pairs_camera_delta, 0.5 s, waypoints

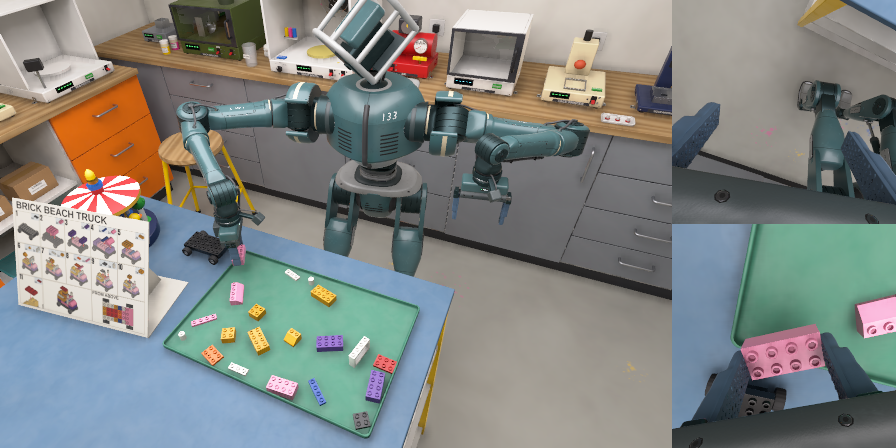R -278 81 1217, 5 76 65, 8 64 -76, 62. L 382 -20 1152, 5 76 65, -97 -13 23, 110. Base. Camera 906, -5 -75 -66

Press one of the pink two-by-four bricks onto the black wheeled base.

R: position x=-68 y=-31 z=+22 rotation rx=+1.3 ry=+15.3 rz=+13.2 grip=-11 | L: position x=+0 y=+0 z=+0 | base forward=+0 left=+0 turn_left=+0.0
